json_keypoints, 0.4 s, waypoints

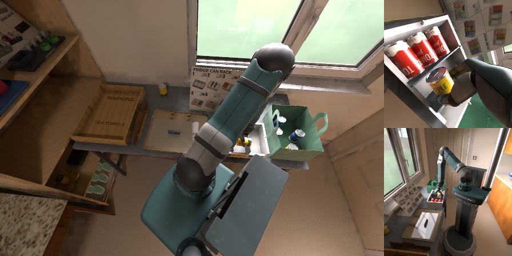R 10 -403 909, -45 8 -89, 54 -77 -34, 47, tips 16 16 124, 21 78 126, 4 79 125. Base. Head -52 58. Camera -18 119 1742, 32 -42 -85, -79 -61 0
{"arm": {"points": [64.4, -412.2, 1015.8, -7.9, -376.8, 920.7, 28.5, -428.2, 897.6], "thumb": [15.9, 16.3, 124.5], "index": [21.4, 78.0, 125.5], "middle": [4.2, 78.6, 125.4]}, "base": [0.0, 0.0, 0.000], "head": [-0.910, 1.014]}

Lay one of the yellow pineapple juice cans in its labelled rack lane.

{"arm": {"points": [67.5, -394.7, 982.9, -1.1, -379.6, 882.3, 26.6, -421.8, 870.4], "thumb": [17.9, 48.3, 115.5], "index": [20.9, 56.0, 120.5], "middle": [4.3, 67.3, 123.0]}}
